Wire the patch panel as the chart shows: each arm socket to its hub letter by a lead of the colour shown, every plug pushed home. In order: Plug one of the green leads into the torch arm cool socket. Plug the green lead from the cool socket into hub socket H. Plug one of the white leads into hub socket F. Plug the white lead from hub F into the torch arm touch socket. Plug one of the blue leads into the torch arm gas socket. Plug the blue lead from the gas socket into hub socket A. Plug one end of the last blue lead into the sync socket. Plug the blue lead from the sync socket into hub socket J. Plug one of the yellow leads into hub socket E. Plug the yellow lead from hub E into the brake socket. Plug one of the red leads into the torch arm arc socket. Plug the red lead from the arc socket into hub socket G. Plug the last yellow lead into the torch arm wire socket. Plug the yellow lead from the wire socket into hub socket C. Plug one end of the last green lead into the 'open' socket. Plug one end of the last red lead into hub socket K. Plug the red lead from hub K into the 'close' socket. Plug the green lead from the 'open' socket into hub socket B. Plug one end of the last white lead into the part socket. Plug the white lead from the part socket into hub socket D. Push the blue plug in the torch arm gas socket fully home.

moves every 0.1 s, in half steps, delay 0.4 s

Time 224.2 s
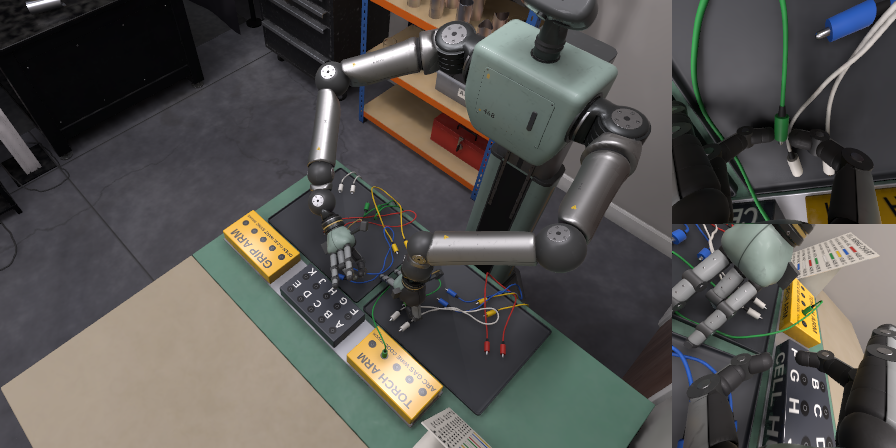C554 R508793421543538418457429444023t500479629i523599632m500520631r477599632e491730549 L540815412498600504540505408013t500513628i523398629m500483630r477396628e606712392

Lt500488493i500506505m500523486r500506505
L503506503t500484490i500506505m500527481r500506505
Lt500484490i500506505m500525483r500506505
L504506501t500484490i500506505r500506505
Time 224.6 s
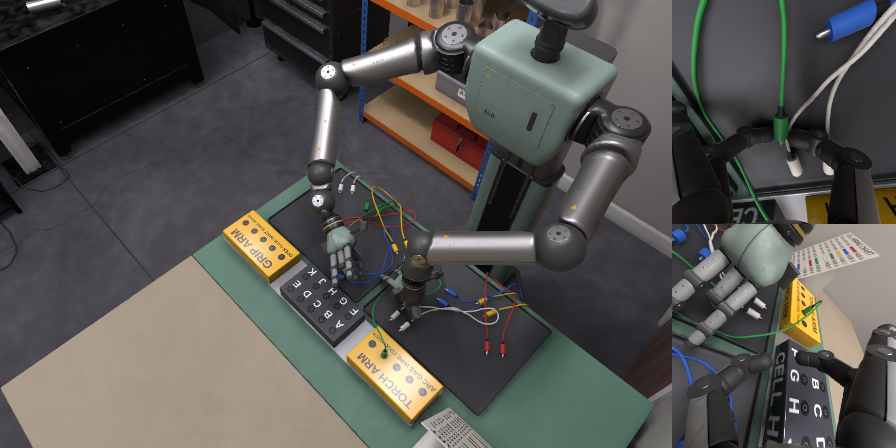C554 R508793421543538418457429444023t500479629i523599632m500520631r477599632e491730549 L540815412498600504539505408012t500513628i523398630m500483630r477397628e606713392

Li500506505r500506505
Lt500484490i500506505r500506505
Li500507505r500506505
Li500508506r500506505
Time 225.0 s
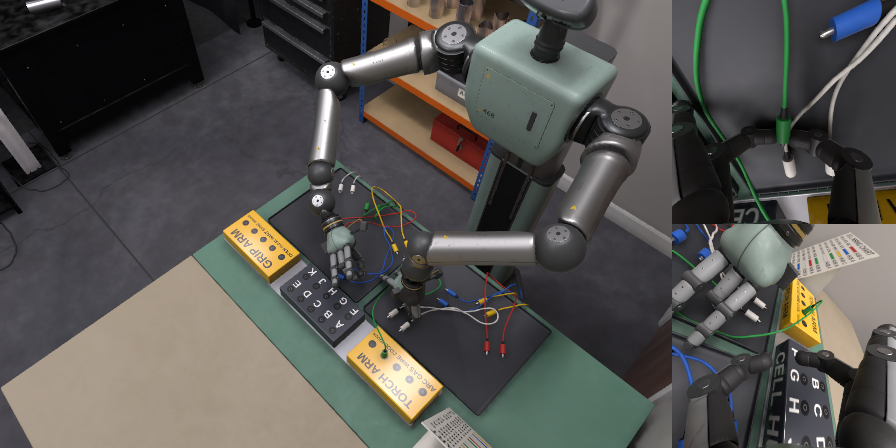C554 R508793422543538418457429444023t500479629i523599632m500520631r477599632e491730549 L540816412498600505539506408007t500512627i523402633m500488628r477398630e606713392

hold
hold
Rt500498500m500502499 L507498498
Rt500494500m500506499 L507490498r500506505
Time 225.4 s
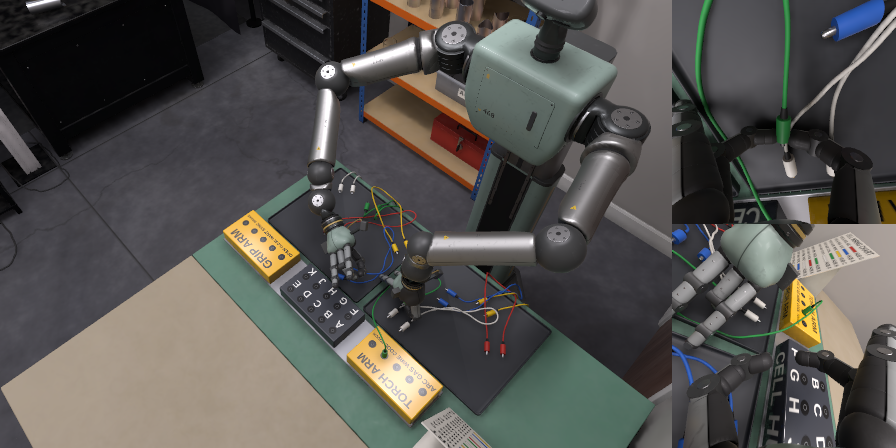C554 R508793422543538418457429444023t500479629i523599632m500520631r477599632e491730549 L540816413497600506539506408007t500512627i523404635m500488628r477399631e607713392

Rm500506500 L505478497e493482502
L505466497t500483490m500525483r500506505e494474501
L504454499r500506505
L502444500500498502500r500506504
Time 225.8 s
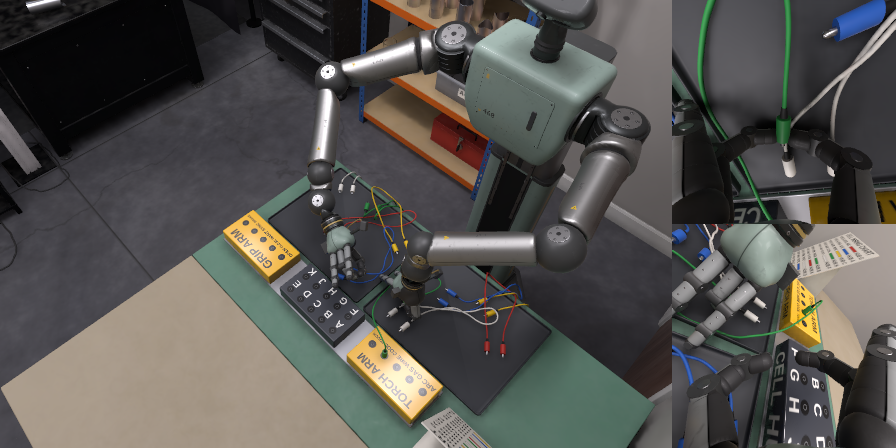C554 R508794422543538418457429444025t500478629i523599632m500520630r477599632e491730549 L540815413498600506540507408007t500512627i523406637m500487628r477401632e607712392

L500450498500486510500
L498460491499472520500t500483489m500526482r500504502
L495470485503456532500r500504503
L494474482507442541500r500505503
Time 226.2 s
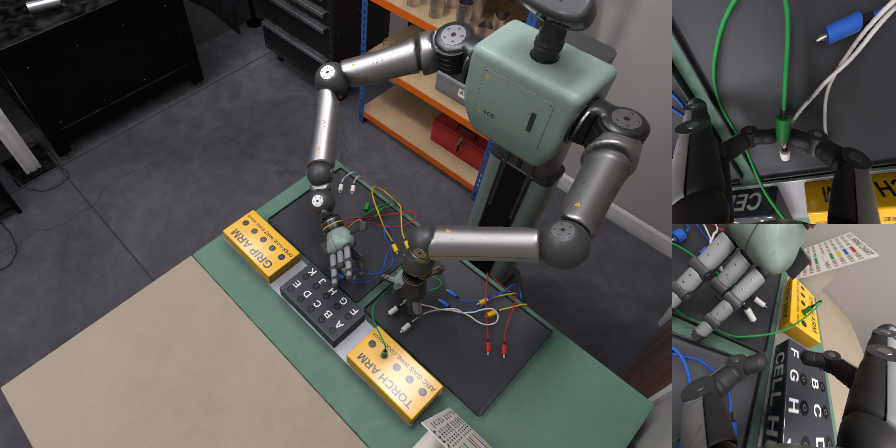C554 R508793421543538418457429444035t500473629i523599632m500525631r477599632e491730549 L540807412498600505540505408007t500512627i523411640m500487629r477408638e608706391

L494476480510436544500
L494476482516436543500r500500499e587530472
L492476482521436542500r500500499e581530478
R502496499503502497500 L492478482525436543500r500502501e577540488
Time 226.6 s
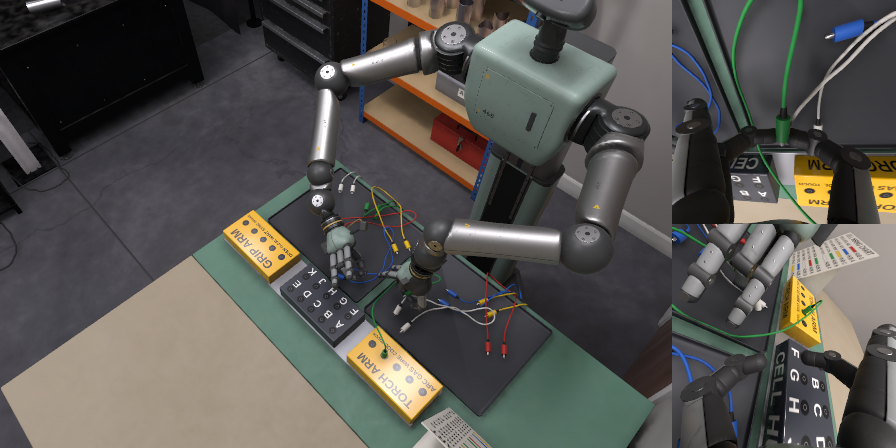C554 R508793421543538418457429444035t500473629i523599632m500526631r477599632e491730549 L539800410483598503556512418007t500512628i523411640m500487629r477413641e618706385

R514486485516504483500 L492478484529436544500r500505503e571544494
R529478472537508468500 L496482483531436540500e563542496
R539464456553514457500 L496480483535438541500e555544503
R544458447565520450500 L494480482537438542500e548546505
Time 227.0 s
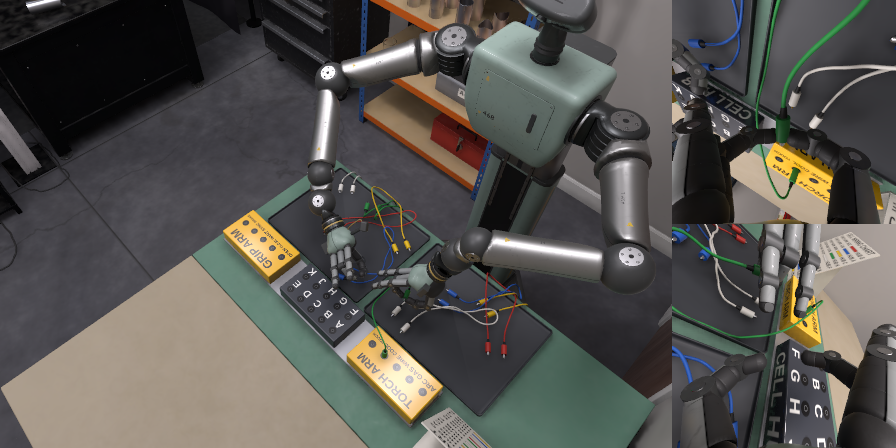C554 R508793421543538418457429444035t500473629i523599632m500526631r477599632e491730549 L535794405449586496580546462007t500511628i523411640m500487629r477416642e641714378

R548456446569524451500 L496482483540440540500e537544509
R548456448571526453500 L495480485540442540500e526542510
R544460453565526460500 L496482489536448537500e516536510
R536466461556526470500e536472402 L496486491532456530500
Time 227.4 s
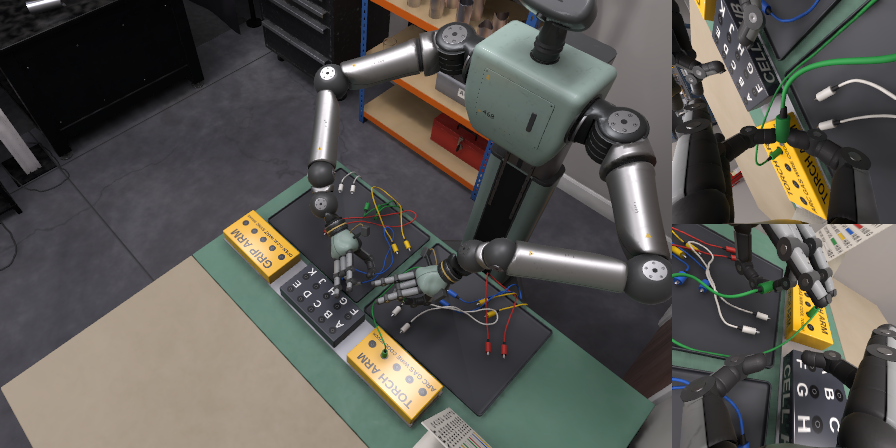C554 R514788414549550428437464432035t500473629i523599632m500526631r477599632e491725536 L533789401429569485567573516007t500511628i523411640m500487629r477421645e653724379

R527474474542520481500e535490422 L497490495522468522500
R521482482528512488500e531498438 L496492501515480516500
R512494495514506495500 L497496503506492508500
R504496499t500499501 L499496506501498502500
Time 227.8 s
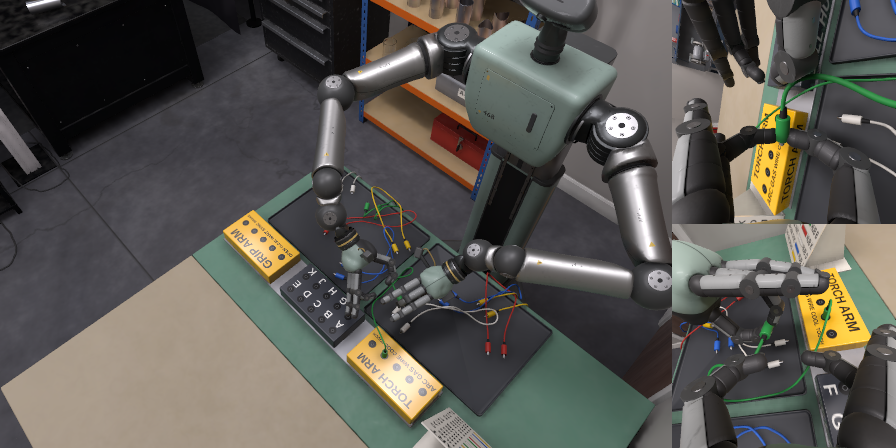C554 R524780403556564447421521442035t500473629i523599632m500526631r477599632e496717514 L532785397421554471530575559007t500511628i523411640m500487629r477421645e658731380

hold
Rt500498502
hold
hold
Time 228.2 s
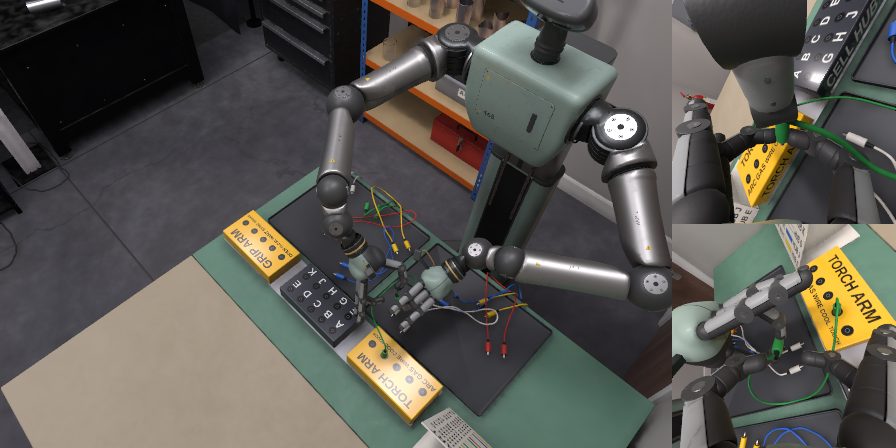C554 R527777400557569455419537454034t500474628i523599632m500526631r477599632e500717507 L531784396421550466514571569007t500511628i523411640m500487629r477421645e658733381

hold
R517508498501502504500t500501501i500504497m500498500r500504497e508516492
R530516497502506509500t500505501m500495500e507526489
R528522496502506511500m500495500e508526494
R519524496502506509500t500502501m500495500e510522492 L499496504
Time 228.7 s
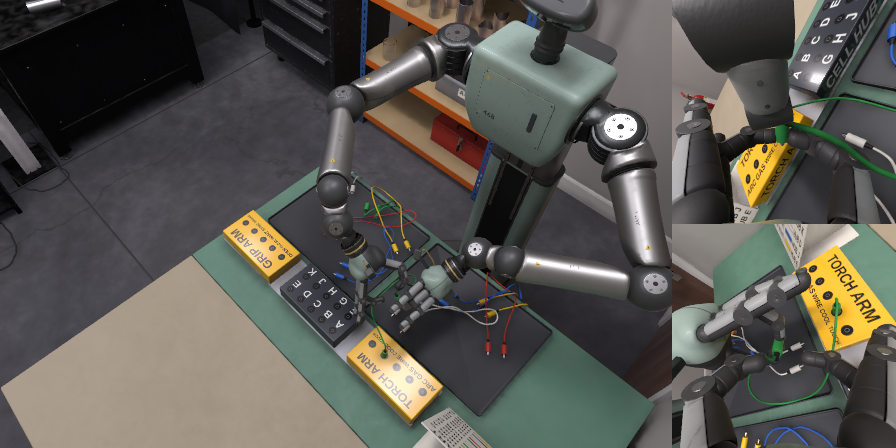C554 R527777399557569455419537454035t500473629i523599632m500526631r477599632e500717507 L531784396420550466514571569007t500511628i523411640m500487629r477421645e658733381

R513522499t500500502m500495500e510522492
R506514499t500495501m500495500e508516492
R501504502500500502500m500495500e505508495
Rm500495500
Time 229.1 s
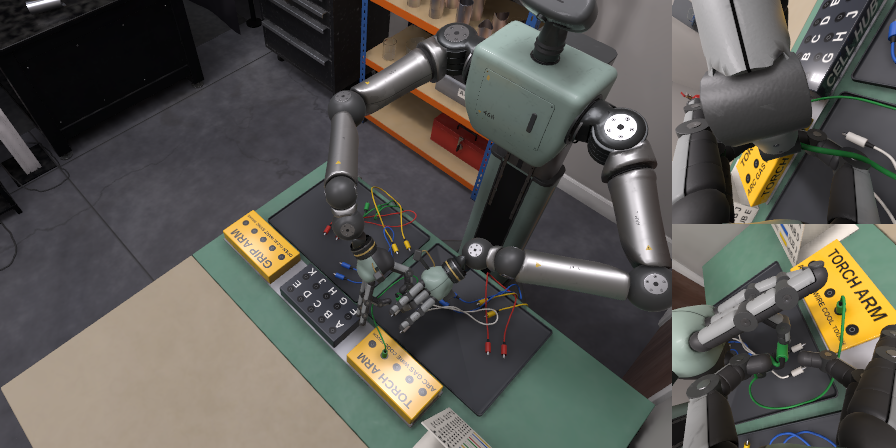C554 R531781398551573455415533459025t500478628i523602629m500521631r477602629e501722506 L531784396420550466514571569007t500511628i523411640m500487629r477421645e658733381

R501500504m500495500
Rm500495500
Rt500503500m500499500
Rt500508498i500498502m500493496r500498502
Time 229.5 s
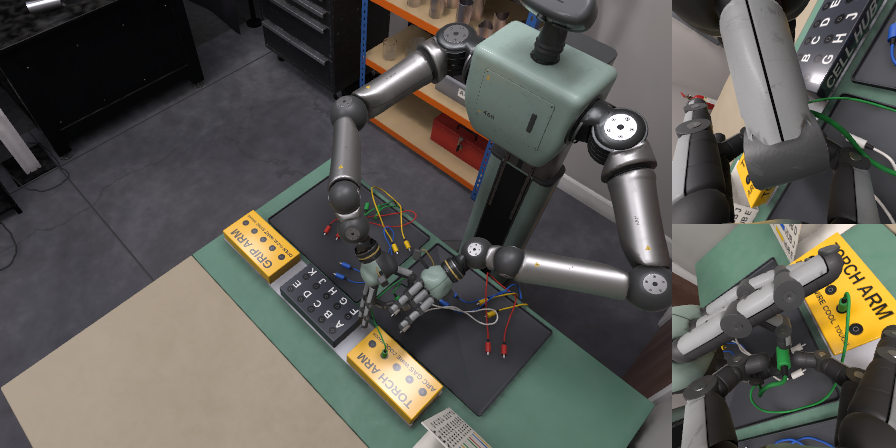C554 R532783398550574454415532459023t500474629i523603629m500515631r477603629e502724505 L531784396420550466514571569007t500511628i523411640m500487629r477421645e658733381

Rt500514494i500495504m500484489r500495504
Rt500519490i500494505m500476481r500494505
Ri500494505m500478482r500494505
Rt500516492i500494505m500475481r500494505
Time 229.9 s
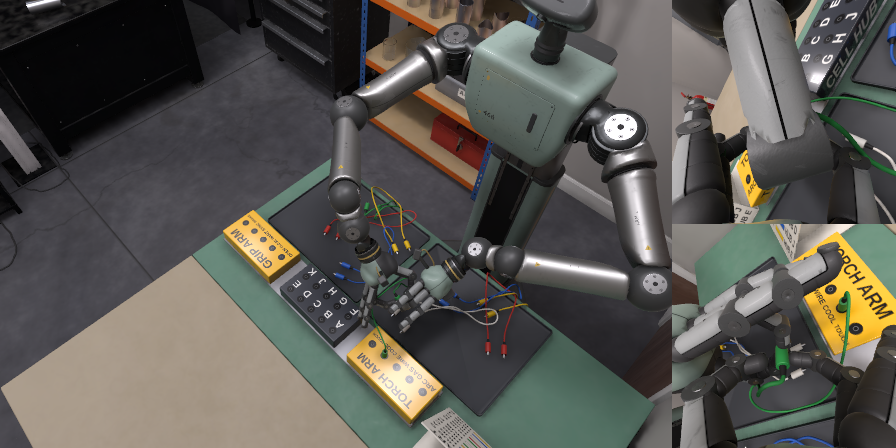C554 R532783398550574454415532459018t500476629i523602629m500512630r477602629e502724505 L531784396420550466514571569007t500511628i523411640m500487629r477421645e658733381

Rt500516492i500494505m500474480r500494505
Ri500494505r500494505
Rm500473478 Lt500484489m500526482r500499499
Lt500489493i500497498m500520488r500493496
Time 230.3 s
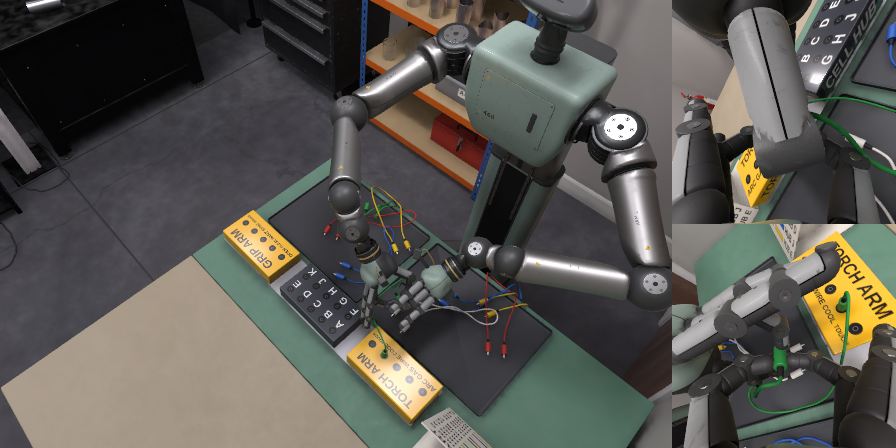C554 R532783398549574454415532459009t500483627i523596635m500509629r477595635e502724505 L531784396420550466514571569007t500511628i523411640m500487629r477421645e658733381

Lt500500498i500496497m500506497r500484490
Lt500509501i500489491m500495501r500483489
Lt500509502m500493502r500487491
Lt500509502i500490492m500493502r500490492
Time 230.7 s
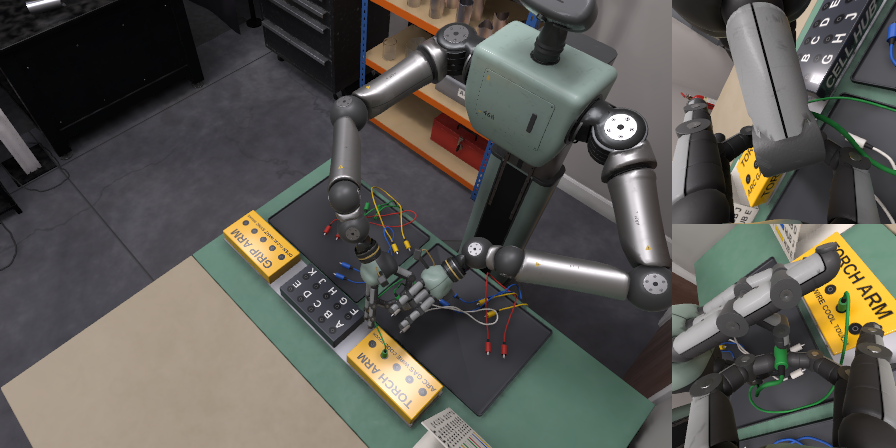C554 R532783398549574454414532459008t500483627i523588641m500509630r477588641e502724505 L531784396420550466514571569007t500511628i523411640m500487629r477419644e658733381

Lt500504501i500493494m500496501
Li500493494m500499500
hold
Li500498498m500501500
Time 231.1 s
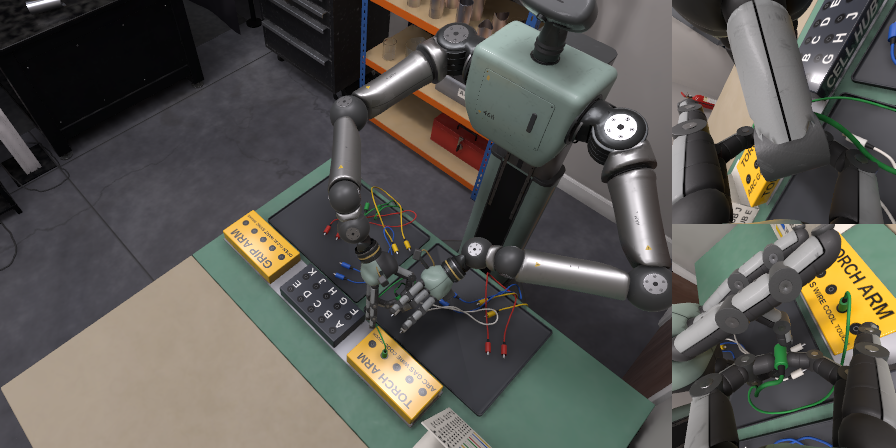C554 R532783398550574454415532459008t500483627i523587641m500509630r477587641e502724505 L531784396420550466514571569021t500520629i523404635m500481631r477401633e658733381

Lt500499500
hold
hold
L509494504
R499498504 L523490508
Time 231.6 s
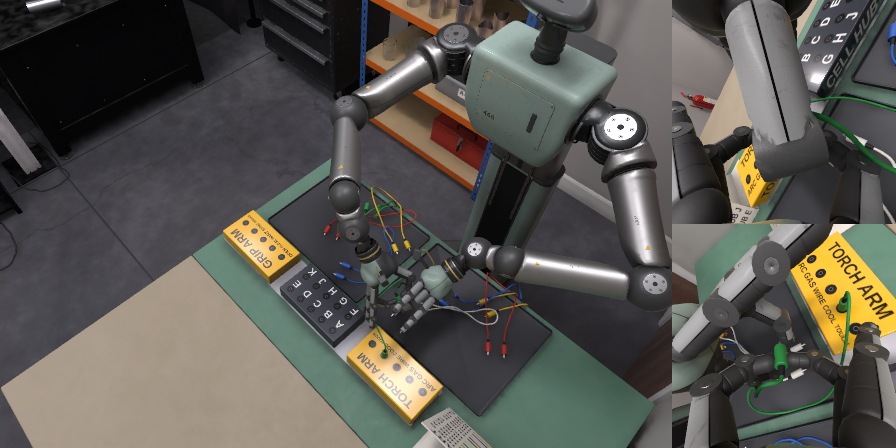C554 R532783398550574454415532459008t500483627i523587641m500509630r477587641e502724505 L531784396420550466514571569023t500521629i523398629m500481631r477398629e658733381

R493492511 L541484510
R487486520498498501500 L553478513
R481490518491484512500 L536484511
R476498513482468524500 L513494507
R469504509475452535500
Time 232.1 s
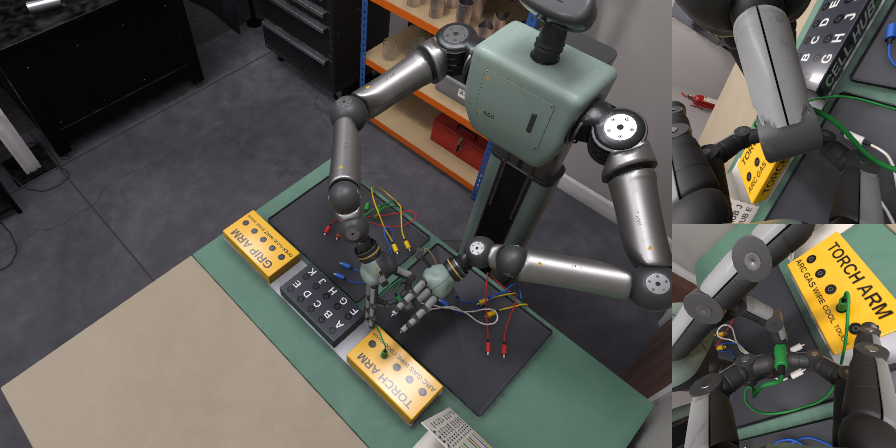C554 R532783398550574454415532459008t500483627i523587641m500509630r477587641e502724506 L534783397420550466514571569022t500521629i523397629m500481631r477398629e662732381

R462508512471442542500i500501499m500473476r500501499 L498500500
R464506512469438544500
R466506512471438544500e500462492
R466506514473436543500e503456488
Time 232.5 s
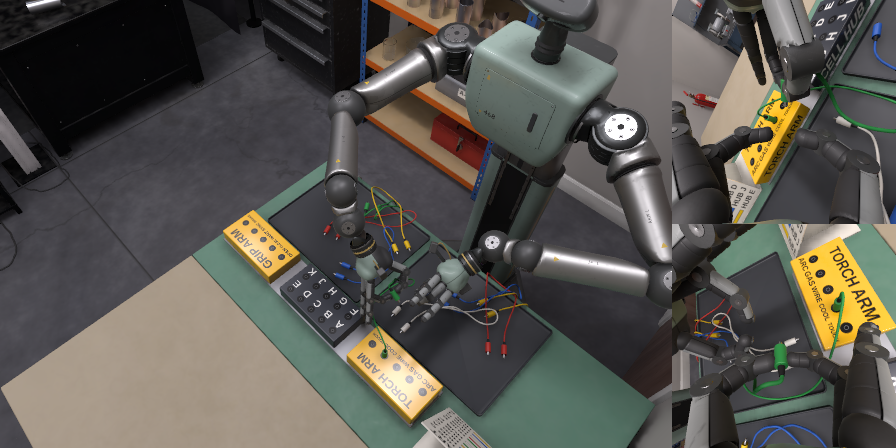C554 R528781401548575455418521447008t500483627i523587641m500509630r477587641e500721508 L541780398420550466514571569022t500521629i523397629m500481631r477398629e667731381

R466506514473434543500
R464506514474434541500t500518490m500472478
R466506512476434540500
R466506512478432540500
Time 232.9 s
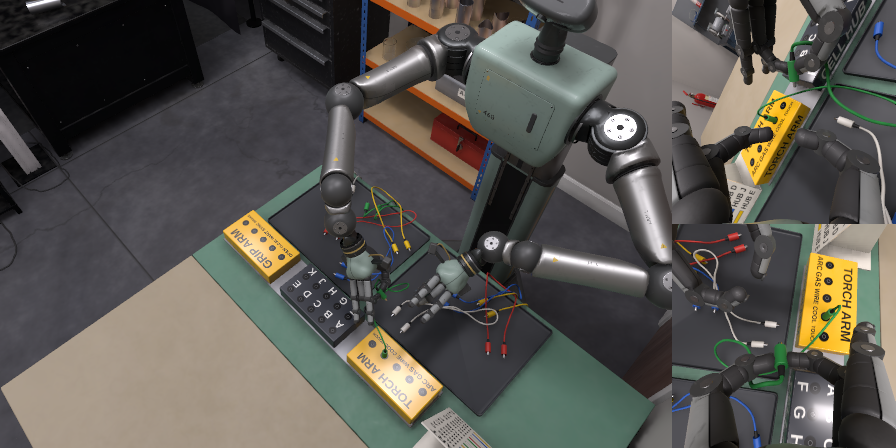C554 R519784403542581459456478413008t500483627i523584643m500509630r477584643e499711507 L540780398420550466514571569022t500521629i523397629m500481631r477398629e667731381

R466506512478432540500t500518489m500471477
R466506514480432539500
R466508514482430539500 L501498504497502497500
R464508514483428537500e515470481 L497504503488512483500
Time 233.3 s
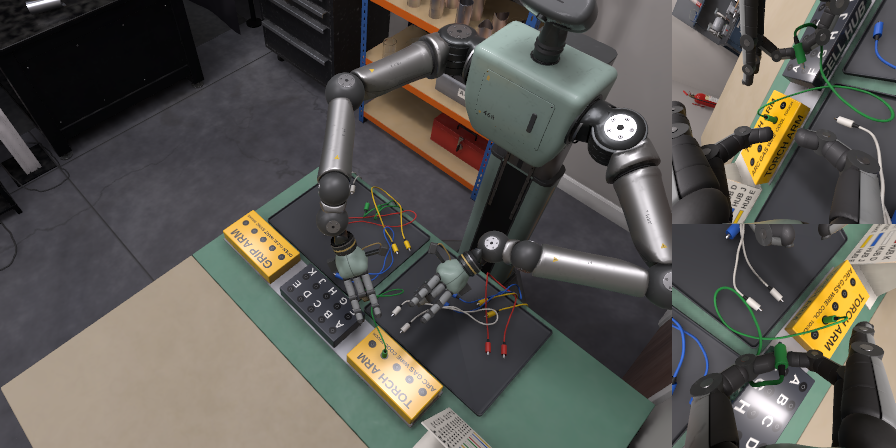C554 R511786406536586463514456411008t500484628i523584643m500509631r477584643e500704505 L540780398420550466514571569022t500521629i523397629m500481631r477398629e667731381

R464508514483428535500e514470483 L494508501477526466500
R462506513485426536500t500519488m500470475 L490512498468538451500
R464508514487426536500 L492518498465548442500e419452485
R466508514488426534500e512498484 L493518496467556441500e413446494
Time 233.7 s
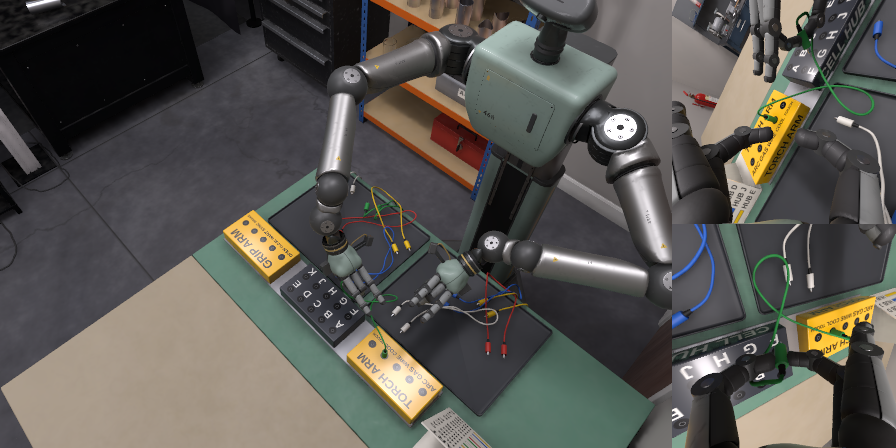C554 R503788408529590467568457441008t500484628i523584643m500509631r477584643e502697503 L541781398421551466517572567022t500521629i523397629m500481631r477398629e665730381

R465506516488426532500e507514487 L493516494469560439500
R470506515492434527500e507512487 L495516497475564443500
R474506512494444523500e510512484 L494518499478568445500
R482504508496458518500e510516484 L492518498483570449500
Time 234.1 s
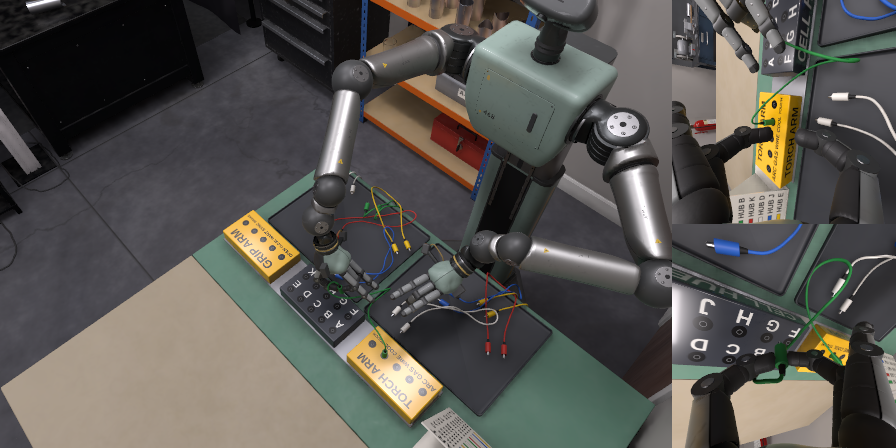C554 R494791411522593472597475493008t500484628i523584643m500509631r477584643e505693500 L539785397434571474561570537022t500521629i523397629m500481631r477398629e650720378

R488502505497472512500e505516489 L493518496487572452500
R497500505499486506500 L495518497494574455500
R501498504 L494520499500576459500e414472535
L494530499502566467500e417470538
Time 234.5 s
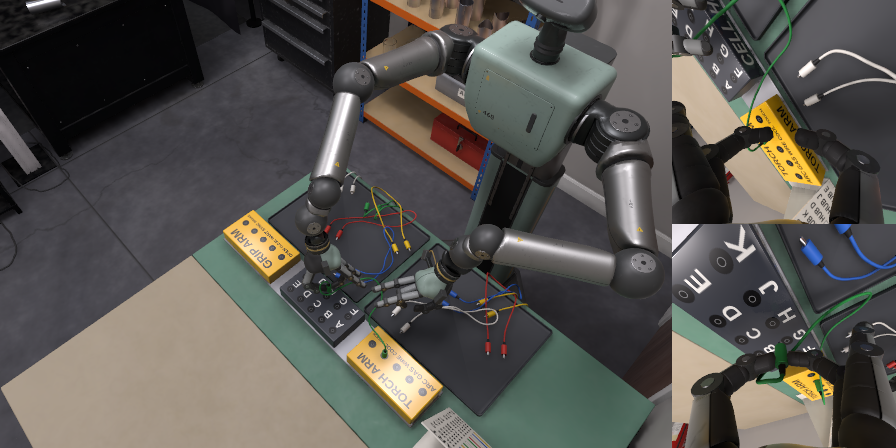C554 R488792413517595475592494539008t500484628i523584643m500509631r477584643e505695499 L538789396458590486591540486022t500521629i523397629m500481631r477398629e633711380

L496538499504550476500e427478538
L498540500504534484500e445494530
L500534500502520490500e459504523
L504520501501510496500e481510512
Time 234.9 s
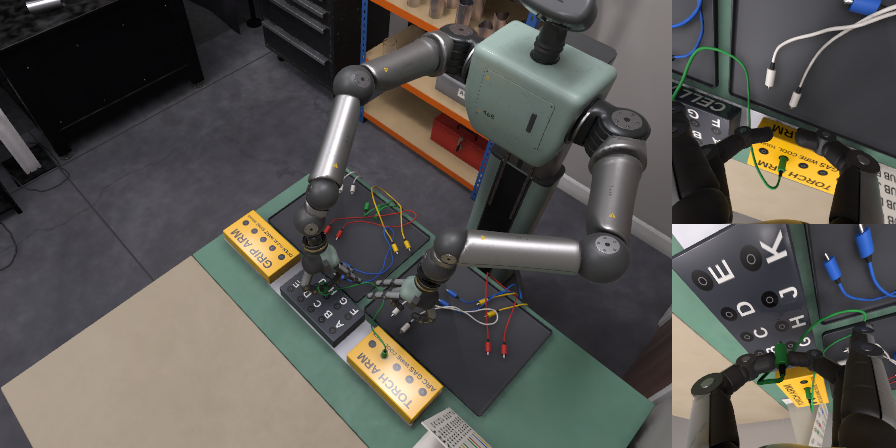C554 R486793414515596476588498548008t500484628i523584643m500509631r477584643e505696499 L537794396485599499576511436022t500521629i523397629m500481631r477398629e616704386

L502504500
hold
hold
hold
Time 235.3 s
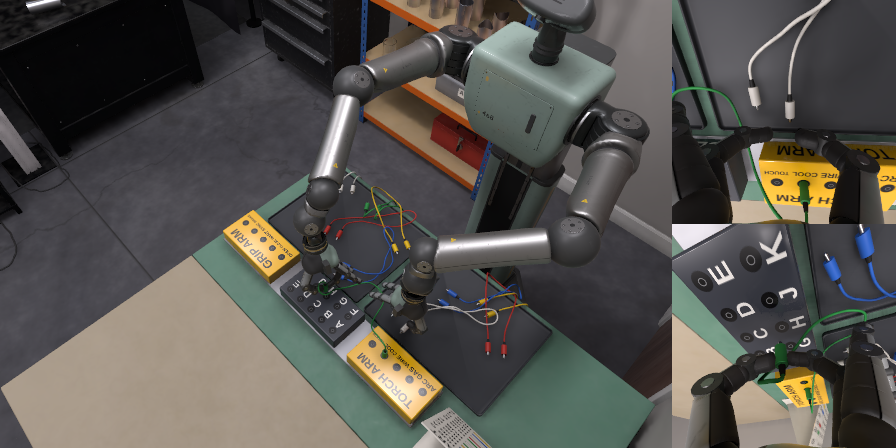C554 R486792414515596475588498547008t500484628i523584643m500509631r477584643e505695499 L536802395497600504560505421022t500521629i523397629m500481631r477398629e608704391

hold
R501500504 L501498502
L501498504
hold
R503498505
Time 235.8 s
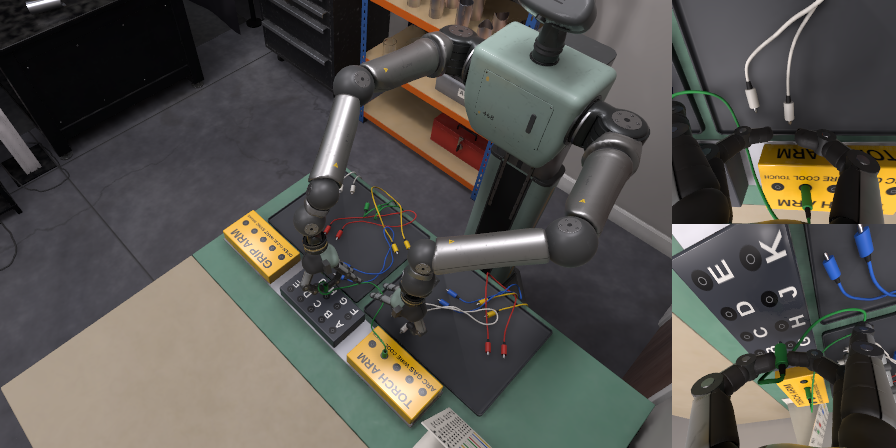C554 R486793414515596476588498547008t500484628i523584643m500509631r477584643e505696499 L536803395497600504560505420022t500521629i523397629m500481631r477398629e608704391

hold
hold
R503510503506500499500 L502508499500494500500
R505522503513500499500 L503520497500488500500
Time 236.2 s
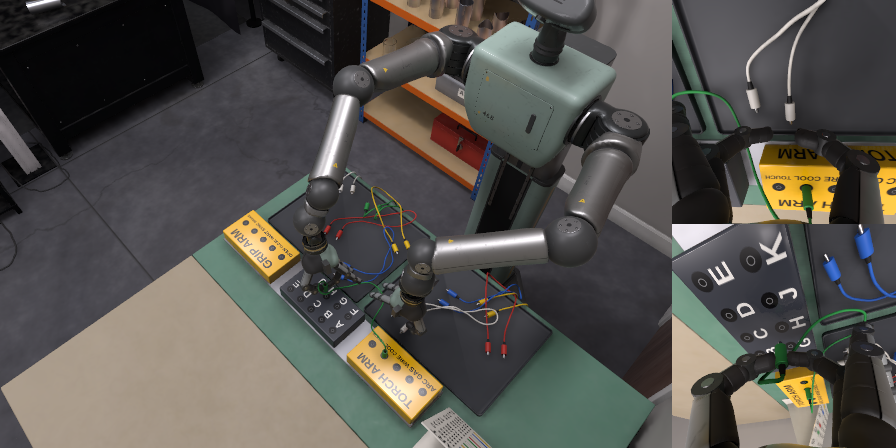C554 R486793414515596476588498547008t500484628i523584643m500509631r477584643e505696499 L536803395497600504560505420022t500521629i523397629m500481631r477398629e608704391

R506522501511500498500 L503530495500484500500
R504514501 L503532495500482500500
R503514503 L502534500500488500500
R501512504e509524488 L501532502
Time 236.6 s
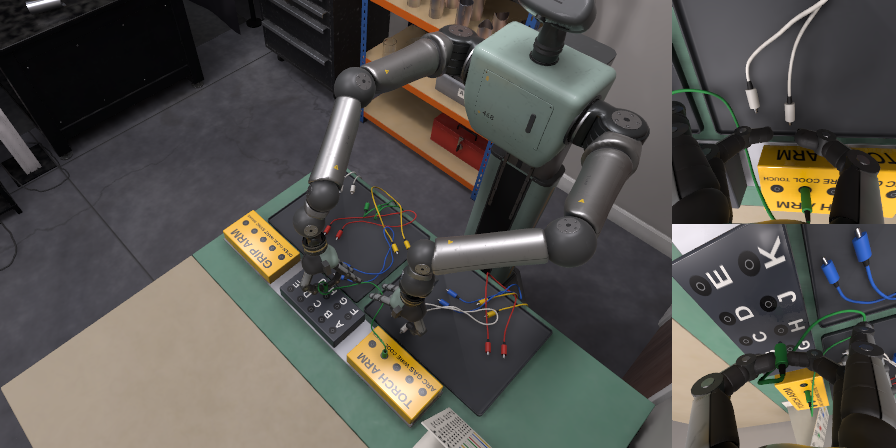C554 R487795414516597480588495547008t500484628i523584643m500509631r477584643e508698495 L536805395497600504564505423022t500521629i523397629m500481631r477398629e608706391

R501510504e507526487 L501530502
R503510503 L501524502
R504508501 L503514503
R503508503 L503508503t500501501
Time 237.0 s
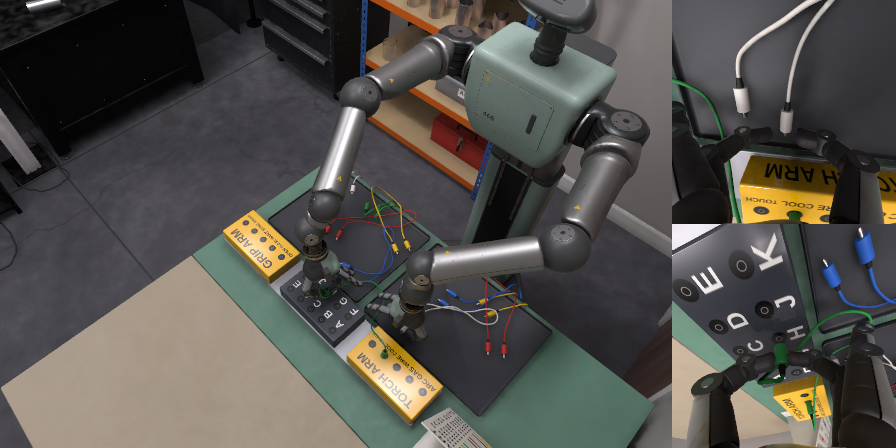C554 R487799414516597482588494547008t500484628i523584643m500509631r477584643e509701493 L537813394497600504570505429022t500521629i523397629m500481631r477398629e607711391

R503508503 Lt500501502
Lt500502502
Lt500502503
hold
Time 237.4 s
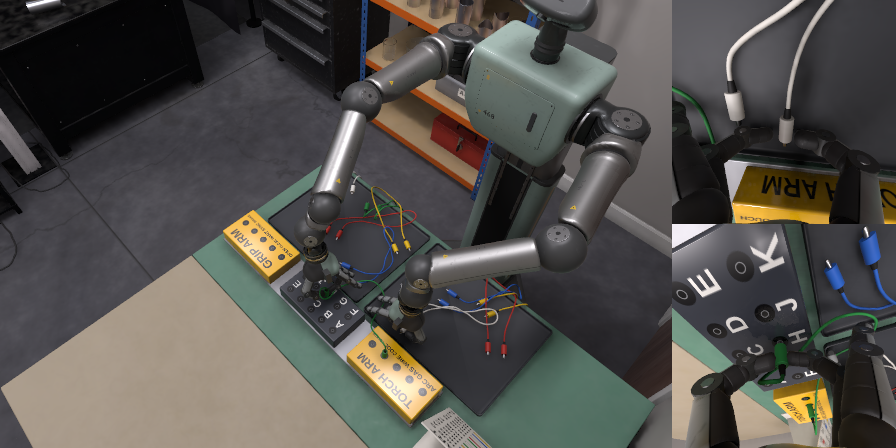C554 R487800414516597482588494547008t500484628i523584643m500509631r477584643e509703492 L536815394496600503570505429021t500520627i523397629m500481630r477398629e606712392

Lm500499500
Lt500502504
R503506503 Lm500499501
R503512503 Lt500503504
R503518503 Lt500503504
R503522505
R503524505 Lt500504504
R503524505 Lt500504504
